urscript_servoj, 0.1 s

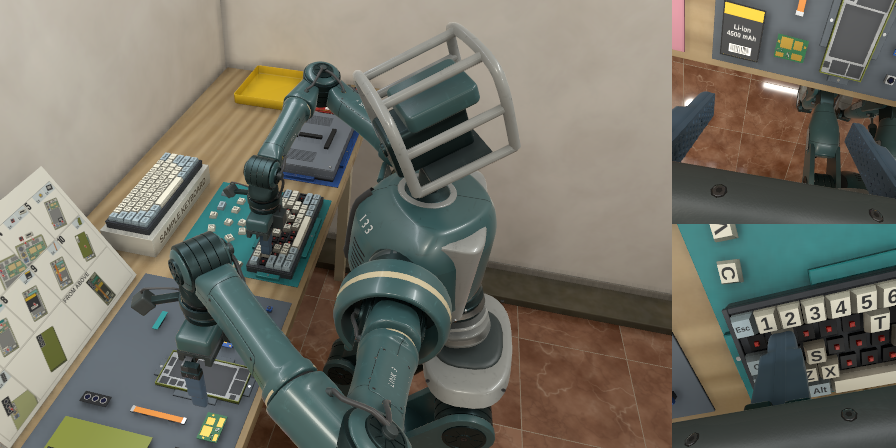R joints 108 31 -107 119 -79 77 -95, 359 -86 42, 0 -1 -100, 0 -100 1, 0. L joints 10 111 18 125 -57 99 -141, 288 344 205, 0 0 -100, 0 -100 0, 110. Torso joints 263. Base. Camera 35 795 887, 14 -76 -64, -97 -22 4
servoj([1.8935, 0.5479, -1.8640, 2.0856, -1.3874, 1.3394, -1.6649]) # right
rq_move(255) # right
servoj([0.1690, 1.9354, 0.3087, 2.1764, -0.9925, 1.7312, -2.4611]) # left
rq_move(0) # left
set_torso([0.263])
set_base([0.000, 0.000, 0.0000])

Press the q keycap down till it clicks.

servoj([1.9221, 0.5497, -1.8709, 2.0798, -1.3589, 1.3299, -1.6765]) # right
rq_move(199) # right
servoj([0.1717, 1.9365, 0.3103, 2.1748, -0.9896, 1.7342, -2.4613]) # left
